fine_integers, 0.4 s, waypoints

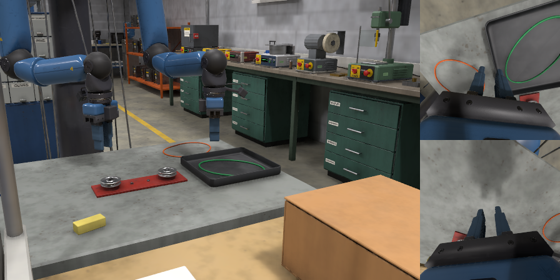R 351 -68 67, 0 -1 -100, -48 88 -1, 25. L 466 243 70, 1 0 -100, 85 -53 1, 25. Base. Camera 1435 -430 391, -80 54 -27, 56 83 0
35110,-6775,6733,-7712,30446,-131,2461,46551,24256,6994,27479,15146,77,2538,0,0,0

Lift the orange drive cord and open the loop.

37659,8367,4782,-7981,30409,41,2461,31388,26961,5012,27448,15281,12,2538,-19,-15,-2
